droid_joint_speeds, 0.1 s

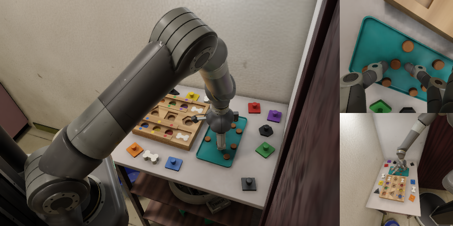R joints -3 53 23 103 -46 37 -28, 557 200 29, 0 0 -100, 38 93 0, 33, tips 0 -30 176, 30 122 159, 0 27 178, -30 122 159. Torso joints 883. Base. Camera 234 -392 914, 16 67 -72, 93 -36 -12

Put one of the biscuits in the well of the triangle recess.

[-0.17, 0.09, -0.09, -0.16, -0.05, 0.25, -0.02, 0.84, 0.000, 0.082, 0.000, 0.000, -0.014, 0.006, 0.000, -0.076, -0.001, 0.000, -0.014, 0.006, 0.000, 0.000, 0.000, 0.00]
